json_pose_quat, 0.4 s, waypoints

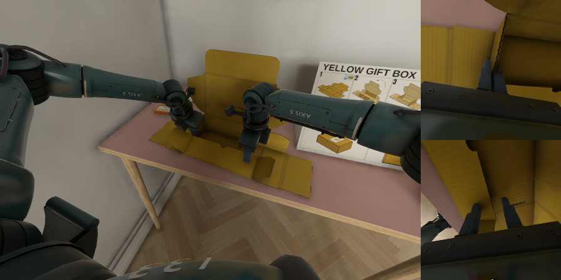R 517 74 38, 10 -1 -99, 99 -7 11, 39. L 555 293 32, 41 -6 -91, -15 -99 0, 2. Base. Head 24 41. Camera 101 32 436, 70 30 -65, 40 -92 0
{"right": {"position": [0.517, 0.074, 0.038], "rotation": [0.039, 0.729, 0.682, 0.035], "gripper": 0.039}, "left": {"position": [0.555, 0.293, 0.032], "rotation": [0.014, 0.975, -0.074, 0.209], "gripper": 0.002}, "base": [0.000, 0.000, 0.000], "head": [0.411, 0.714]}

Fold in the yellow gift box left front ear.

{"right": {"position": [0.524, 0.073, 0.015], "rotation": [0.049, 0.732, 0.678, 0.040], "gripper": 0.038}, "left": {"position": [0.552, 0.296, 0.011], "rotation": [0.015, 0.979, -0.077, 0.188], "gripper": 0.000}}
